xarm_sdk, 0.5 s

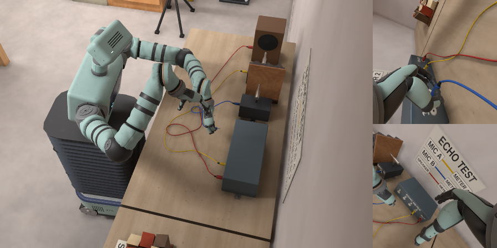R 523 -222 345, 0 0 -100, 100 0 0, 81, tips 13 -10 103, 18 89 104, 3 90 105. L 592 -96 73, 37 6 -93, -14 99 1, 2, tips 15 -28 90, 16 -47 92, 6 -38 53. Base. Camera 665 -1085 1387, -12 60 -79, 99 16 -3
right.set_servo_cartesian([523.4, -221.7, 345.0, -179.9, 0.0, 90.0])
right.set_gripper_position(850)
right.move_thumb(12.6, -10.3, 103.3)
right.move_index(17.8, 89.0, 104.3)
right.move_middle(3.4, 89.6, 105.3)
left.set_servo_cartesian([592.1, -95.7, 72.8, 179.4, 21.9, -172.4])
left.set_gripper_position(22)
left.move_thumb(14.7, -28.0, 90.2)
left.move_index(16.4, -47.2, 91.9)
left.move_middle(5.6, -38.1, 52.6)
base.move(0.0, 0.0, 0.0)

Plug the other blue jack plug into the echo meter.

right.set_servo_cartesian([523.8, -221.8, 344.7, -179.9, 0.0, 90.0])
left.set_servo_cartesian([637.8, -138.5, 39.1, 179.8, 21.9, -185.2])
left.set_gripper_position(0)
left.move_thumb(15.4, -33.9, 87.9)
left.move_index(17.0, -40.8, 88.3)
left.move_middle(5.6, -38.0, 53.1)
